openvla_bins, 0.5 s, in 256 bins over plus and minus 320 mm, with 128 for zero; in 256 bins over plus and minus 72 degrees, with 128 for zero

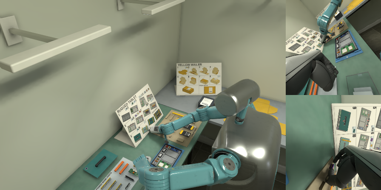R 106 279 1648, 22 31 93, -95 -16 27, 12, tips 17 28 107, 18 66 108, 7 43 74. L 26 445 1282, 2 83 55, -13 55 -83, 0, tips 21 -44 80, 17 -47 124, 6 -43 74. Base. Camera 1145, -2 -84 -55

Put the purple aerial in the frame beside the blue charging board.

128 128 128 128 128 128 6 128 130 128 129 124 128 128 128 128 128 128 128 128 128 128 0 128 128 128 128 128 128 128 128 128 128 128 128
